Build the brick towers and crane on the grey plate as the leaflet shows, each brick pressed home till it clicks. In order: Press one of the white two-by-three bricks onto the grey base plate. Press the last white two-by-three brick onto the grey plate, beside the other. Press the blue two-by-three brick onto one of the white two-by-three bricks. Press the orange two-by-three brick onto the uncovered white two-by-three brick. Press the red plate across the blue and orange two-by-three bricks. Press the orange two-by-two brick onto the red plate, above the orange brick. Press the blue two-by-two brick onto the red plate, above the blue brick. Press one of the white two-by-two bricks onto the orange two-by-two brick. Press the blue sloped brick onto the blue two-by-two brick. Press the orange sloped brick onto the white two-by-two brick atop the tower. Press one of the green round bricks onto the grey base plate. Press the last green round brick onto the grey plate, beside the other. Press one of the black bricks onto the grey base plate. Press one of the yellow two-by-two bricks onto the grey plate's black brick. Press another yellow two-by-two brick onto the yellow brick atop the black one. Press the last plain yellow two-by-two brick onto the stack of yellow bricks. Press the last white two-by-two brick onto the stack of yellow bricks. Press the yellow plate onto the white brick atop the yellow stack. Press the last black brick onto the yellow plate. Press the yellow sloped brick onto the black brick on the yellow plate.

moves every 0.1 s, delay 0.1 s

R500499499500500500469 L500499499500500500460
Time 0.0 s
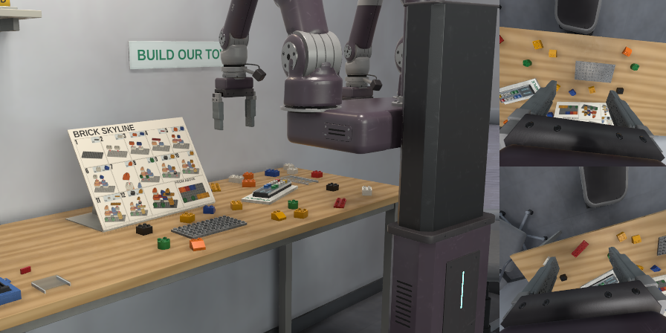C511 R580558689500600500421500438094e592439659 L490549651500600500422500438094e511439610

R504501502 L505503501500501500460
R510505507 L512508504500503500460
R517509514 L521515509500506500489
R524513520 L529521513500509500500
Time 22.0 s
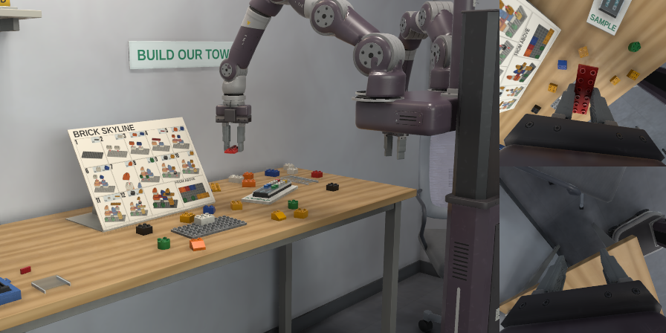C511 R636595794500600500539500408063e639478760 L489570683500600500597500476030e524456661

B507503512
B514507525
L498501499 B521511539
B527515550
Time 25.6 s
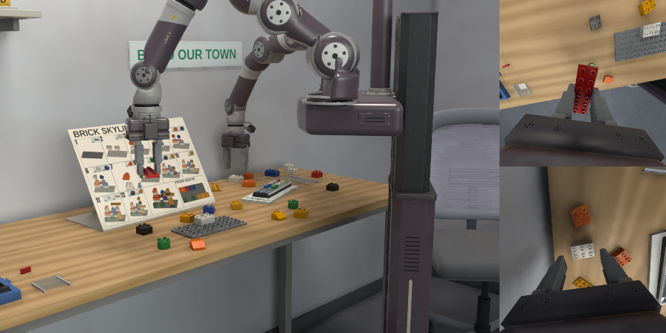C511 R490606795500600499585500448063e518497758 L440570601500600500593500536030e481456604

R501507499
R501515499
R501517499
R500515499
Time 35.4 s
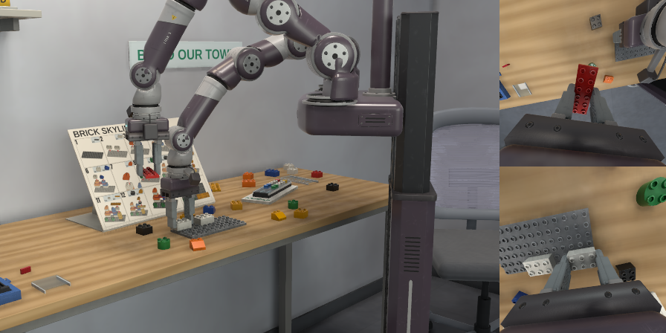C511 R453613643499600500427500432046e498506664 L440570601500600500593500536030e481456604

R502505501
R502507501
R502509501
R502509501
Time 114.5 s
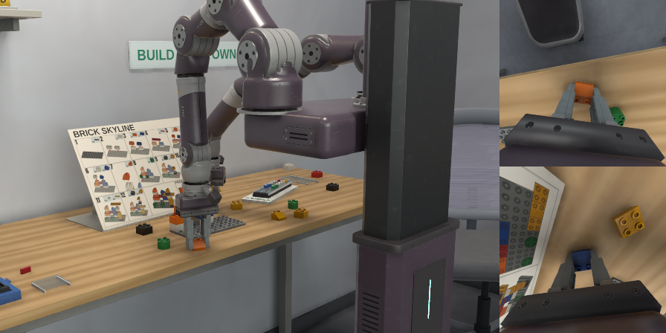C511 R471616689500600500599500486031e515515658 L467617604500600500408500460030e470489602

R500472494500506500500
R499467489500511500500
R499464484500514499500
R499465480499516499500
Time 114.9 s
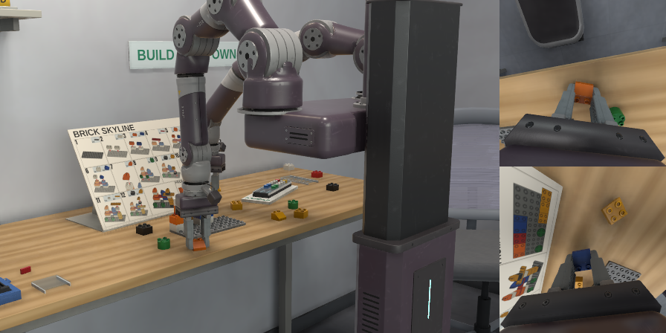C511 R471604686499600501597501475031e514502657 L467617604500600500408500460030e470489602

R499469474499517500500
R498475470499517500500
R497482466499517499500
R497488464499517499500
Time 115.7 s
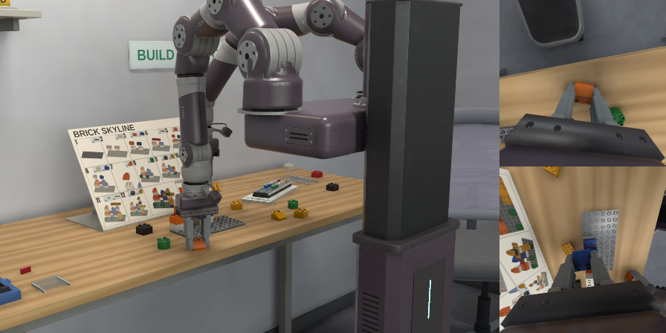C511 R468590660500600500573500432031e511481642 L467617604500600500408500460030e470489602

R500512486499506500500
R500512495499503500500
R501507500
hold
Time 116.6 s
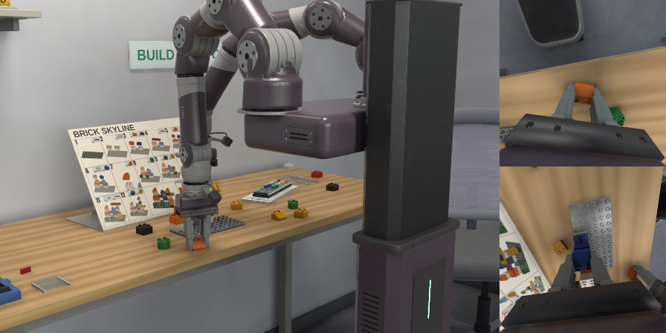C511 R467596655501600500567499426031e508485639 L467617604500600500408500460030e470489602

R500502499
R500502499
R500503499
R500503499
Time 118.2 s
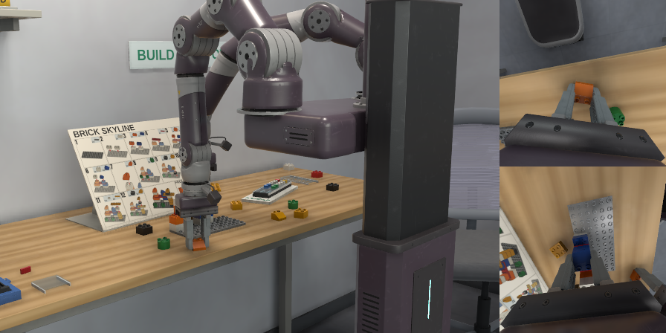C511 R467599654502600501568500426031e508488638 L467617604500600500408500460030e470489602

R500506499
R501508499499500500500
R502509499
R502511499
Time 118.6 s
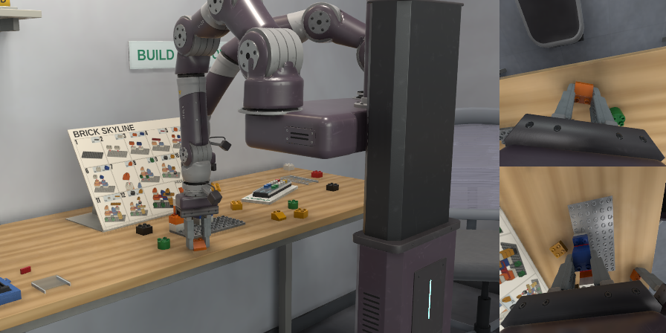C511 R467599655502600500568499427031e508489639 L468617604500600500408500460030e470489602

R502510499500500499500
R501509500501500498500
R501509500500500499500
R501508500499500500500
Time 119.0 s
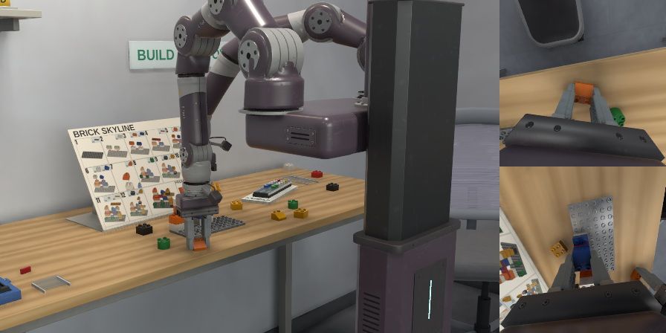C511 R467599654501600500568499427031e507489639 L468617604500600500408500460030e470489602

R502505499
R502501499
R502500499
R501500499500500499500
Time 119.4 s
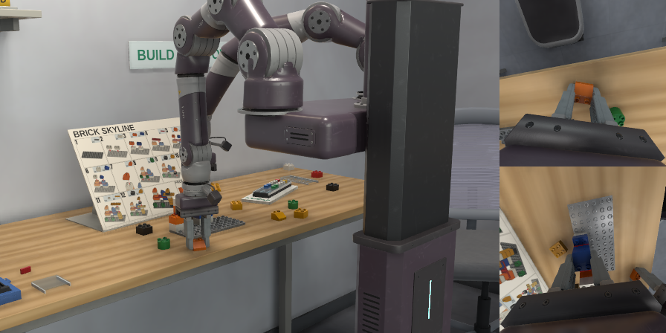C511 R467599654501600500568499427031e508488639 L467617604500600500408500460030e470489602

hold
hold
R502500499500500499516
hold
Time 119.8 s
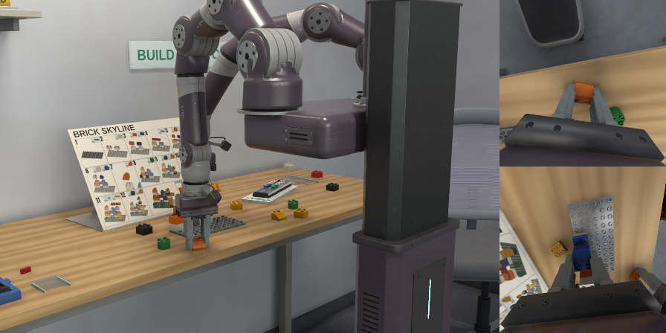C511 R467599654502600500568499426031e508488639 L467617604500600500408500460030e470489602

hold
hold
R501498500 L501498500
R501491500 L501491500500501500500
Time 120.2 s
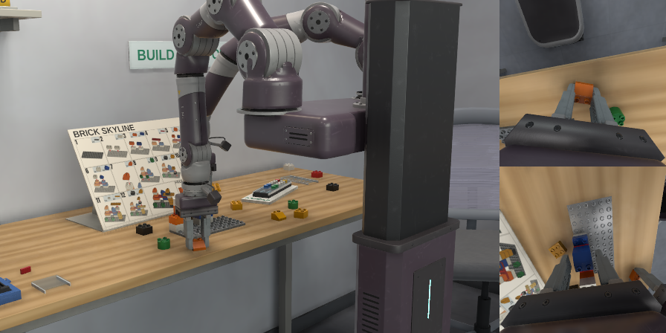C511 R467599654503600499568498427047e508489639 L467616604500600500408500460030e470489602

R503484501 L500482501500503501500
R512484507500497501500e503492501 L499472506500510500500e502474501
R523489515500494501500 L498465512500518500500
R532497522500490501500 L496462518500525500500
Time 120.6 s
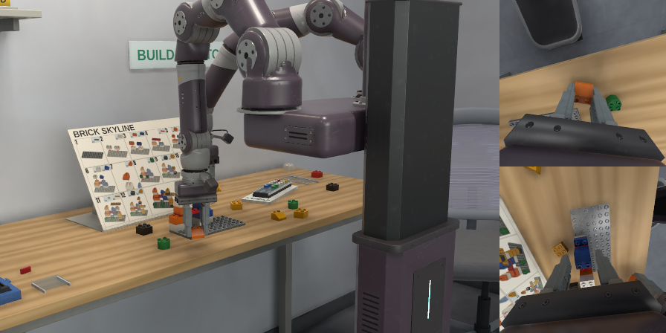C511 R470593656502600500570498429047e510484639 L467607606500600500404500471030e471482601

R539504527500487500500e509495510 L495462523499529500500e510469498
R541507529501485500500 L493466529499531500500
R542507529500484500500 L491472533500532500500
R542508528500483500500e515496526 L489479537500532500500e503493502
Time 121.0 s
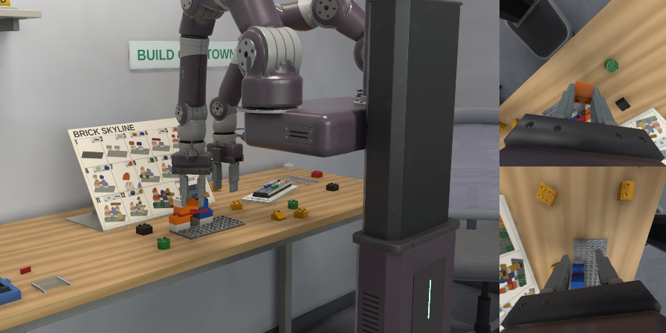C511 R487595668501600500583499444047e517479647 L464592617500600500401500515030e475468601

R541508528501483500500 L489485539500531500500
R541508528501483500500 L489490539500529500500
R541507528501483500500 L490494536500526501500
R541507527500483500500 L491500531500521501500
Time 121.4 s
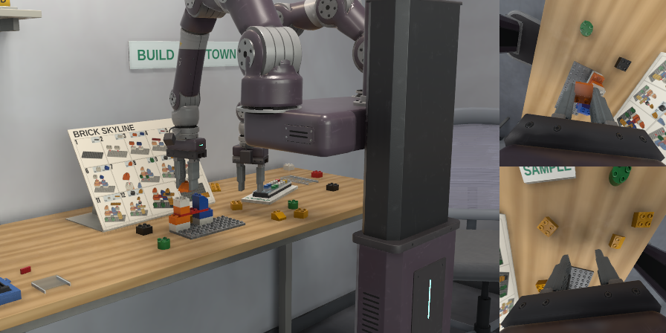C511 R505599680501600500595499468047e525478658 L458586634500600499418501557030e477467604

R541507528500483500500 L493506524501517500500
R540508527501484500500 L496511514501510500500
R537507524501486500500 L499512504501505501500
R532505520501489500500 L500507499
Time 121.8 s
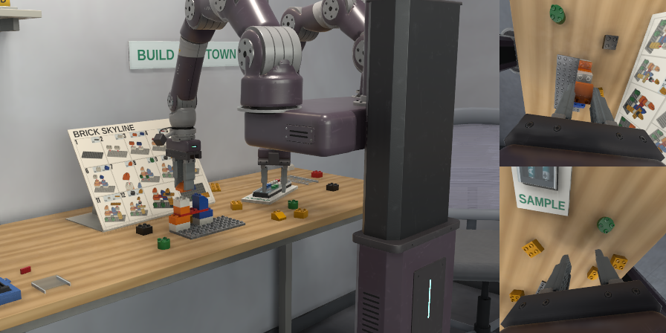C511 R522602692500600500600500492047e536480669 L456590643500600499432501573030e476474609

R526504517501491500500
R519503513500494499500
R513502509500496499500
L500500499
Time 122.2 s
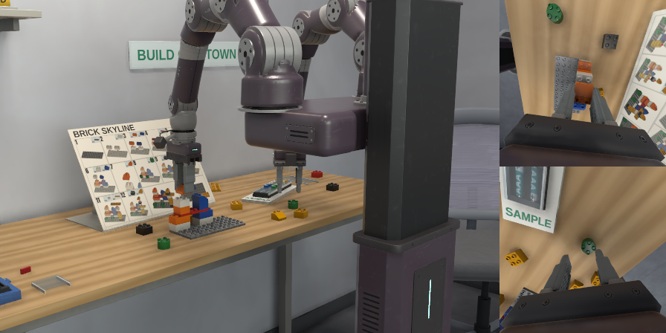C511 R532604698500600499600500504047e544482675 L456591643499600500433500574030e476475610

R502499500
hold
hold
hold
hold
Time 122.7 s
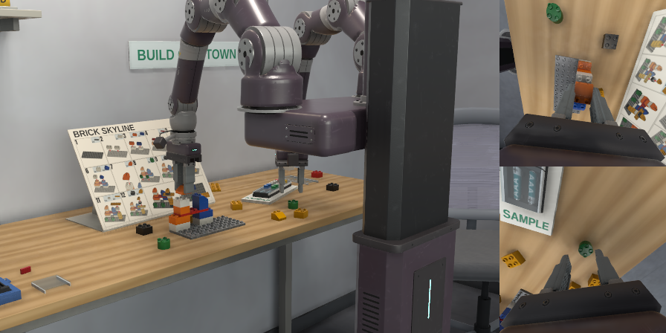C511 R534605699500600500600500505047e545482676 L456591643499600500433500574030e476475610

L500499498
hold
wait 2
R502505499500501500500 L496500495500499499500
R505511500500503500500 L493501492500498499500
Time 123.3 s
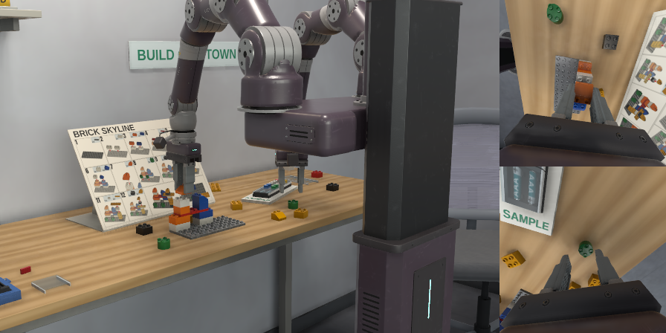C511 R533605699500600500600500505047e545482676 L456591643499600500433500574030e476475609

R505514500501504500500 L495502493
R503515499501503500500 L499503497
R502514499 L501502499
R501512500 L501502500
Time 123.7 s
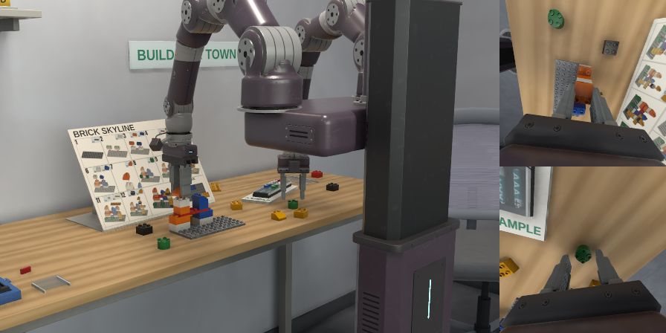C511 R535611699500600500600500500047e545488677 L454592641500600500431500573030e474476609

R500509499 L501502500
R500506499500500500460 L501503500
R500502499500500500460 L501503500
R500500499500500500469 L500504499
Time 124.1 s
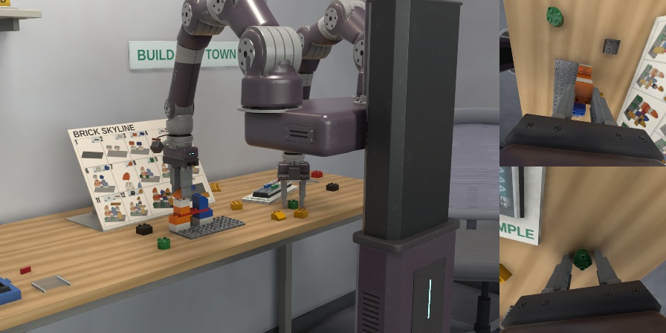C511 R535615699500600500600500500044e545492678 L454593641500600500431500573030e474477609

R500500499 L500506499
L500508499
L500510499
L500511499
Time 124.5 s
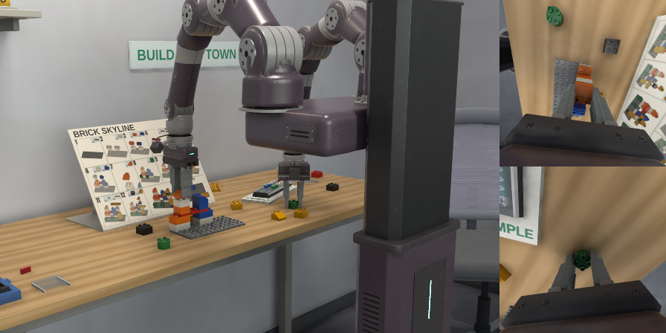C511 R535615699500600500600500500030e545493678 L454593641501600500431500573030e474478609

L500508498
L500504498
hold
hold
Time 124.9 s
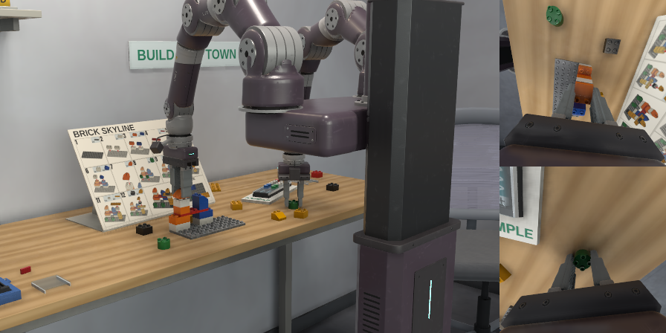C511 R535615699500600500600500500030e545493678 L454593641501600500431500573030e474477609

hold
L501501499
L501499499499500500500
hold
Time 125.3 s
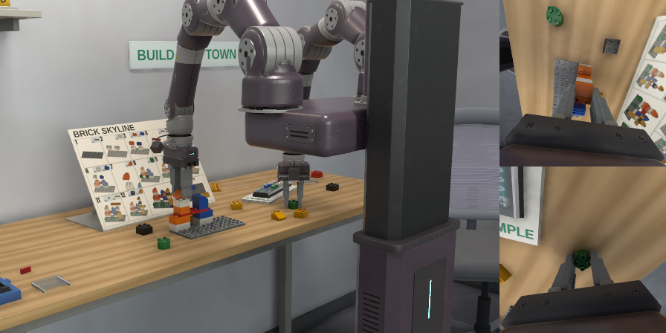C511 R535615699500600500600500500030e545493678 L454593641500600500431500573030e474477609

L501500498
L500500498
L498499498
L499499500
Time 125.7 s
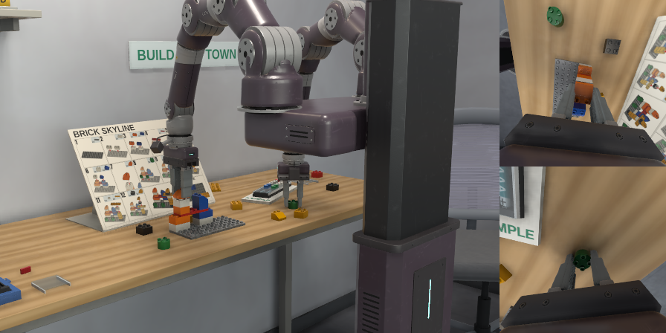C511 R535615700500600500600500500030e545492678 L454594641500600499431501573030e474477609

L502499501
hold
L501500498
L500502497
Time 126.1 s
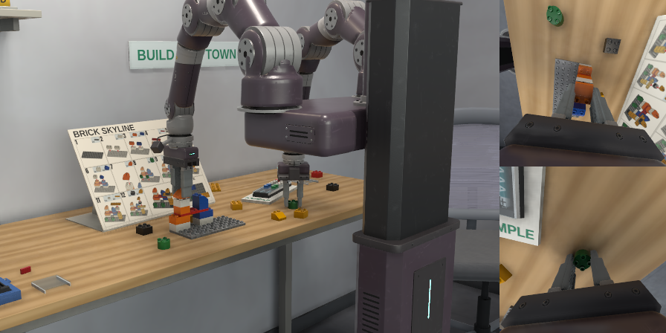C511 R535615699500600500600500500030e545492678 L454594642500600499431501573030e474477610

L500504498
L500506498
L500508498
L500509498
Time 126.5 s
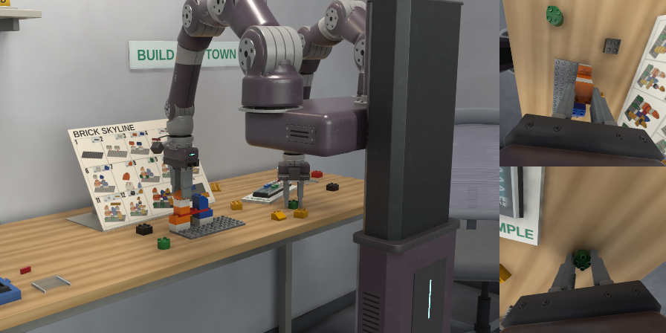C511 R535615699500600500600500500030e545493678 L454594641500600499431501573030e474478610

L500508498
L500505498
L500501498
L500500498
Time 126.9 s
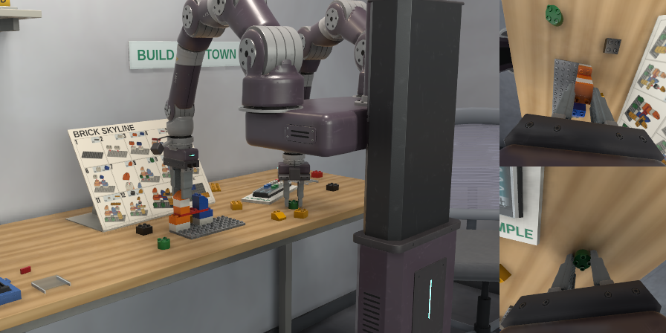C511 R535615699500600500600500500030e545493678 L454594641500600500431500573030e474479610

hold
hold
hold
L501500499500500500516
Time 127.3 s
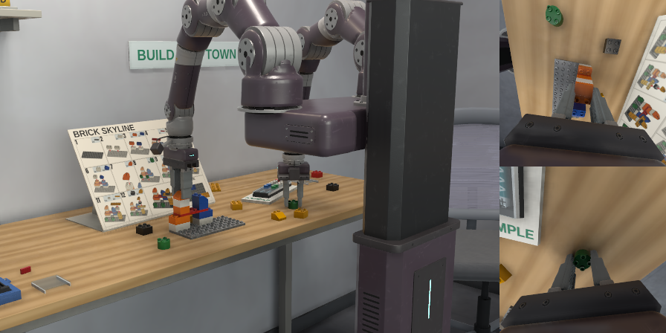C511 R535615699500600500600500500030e545492678 L454594641500600499431501573030e474478609

hold
hold
hold
R500495499 L500494499
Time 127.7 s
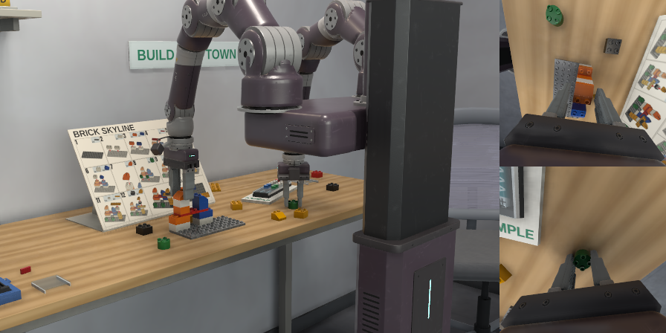C511 R535615699500600500600500500030e545492678 L454595641500600499431501573046e474478610

R500486499 L500485499
R497477493 L494482492
R492472482500499500500 L483485482
R485475470500498500500 L472492472500499500500
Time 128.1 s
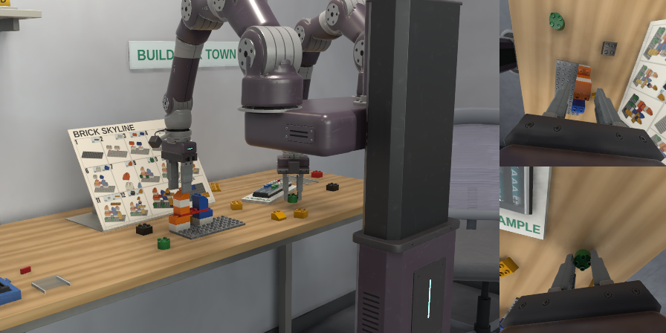C511 R534609697500600500600500500030e545487677 L452589639500600499431501573046e474474608

R478485460500497500500 L464499466500498500500
R474494454500497500500 L461504462
R474499452499497500500 L461505462500498500500
R474500452499497500500 L461504462500498501500
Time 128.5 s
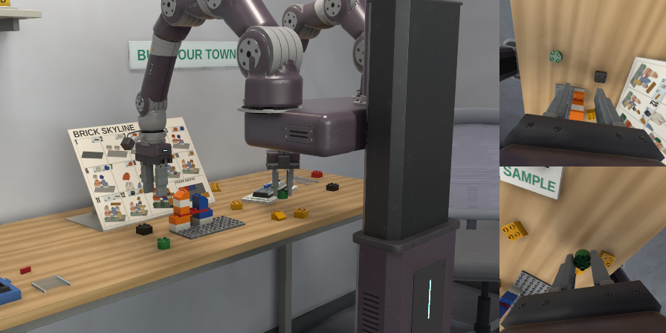C511 R524603680500600501600500504030e537479667 L437589625501600500430501571046e464472599

R472500453499497501500 L461503462
R469501455499496501500 L462503463499498501500
R467501456499496500500 L463504464
R464501459500497500500 L466503467500499501500
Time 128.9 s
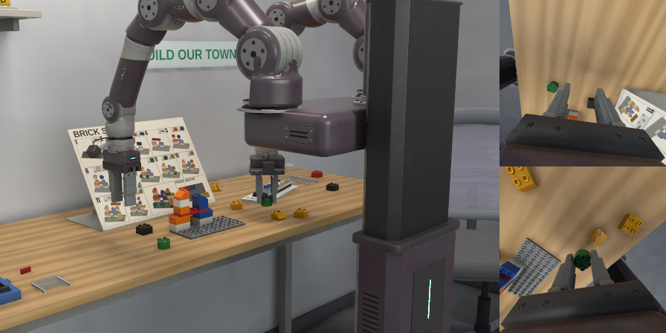C511 R511604661500600500600500509030e525478654 L420591609501600500428501569046e454475589

R461500462500497500500 L471503472500499501500
R459500465499496501500 L478502479
R458501467499496501500 L486501485500499501500
R456501470499497501500 L492499491
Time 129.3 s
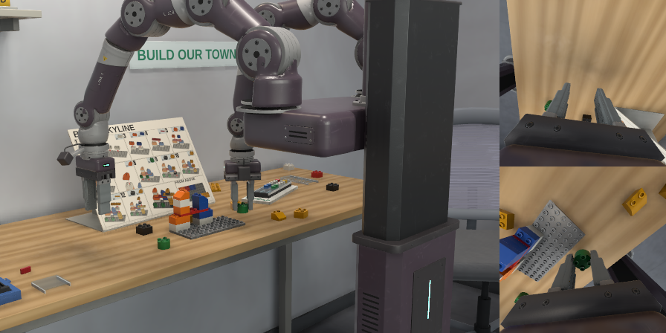C511 R494604646501600501599499515030e515480639 L408592598501600500427500568046e446478581

R454500472499497501500
R454500473499497501500 L500499500
R456501474499497501500
R461504477500497501500
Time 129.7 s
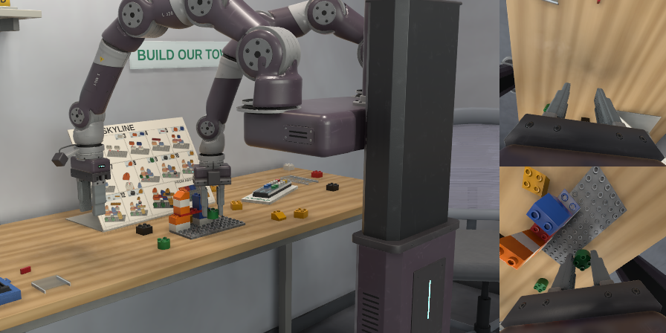C511 R474604634501600500598499519030e508485628 L406592596500600500427500568046e445479579

R469508482500498501500
R480511488
R491513495
R498511499
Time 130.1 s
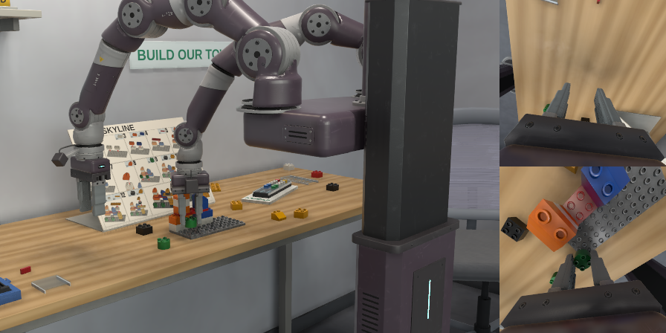C511 R462608628500600500598500521030e503494622 L406593596500600500427500568046e445479579

R501505500
R501501499500499500500
hold
R501499500500500500500
